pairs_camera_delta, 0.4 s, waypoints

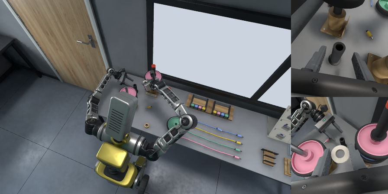R 0 -112 1309, -45 -21 87, 81 -52 29, 39. L -126 -121 1562, 79 45 42, -20 84 -51, 58. Base. Camera 1386, -2 -53 -85

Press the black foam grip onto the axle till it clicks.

R: position x=-124 y=+10 z=-45 rotation rx=-0.2 ry=-6.4 rz=-9.3 grip=-10 | L: rotation rx=-0.1 ry=-0.1 rz=+0.0
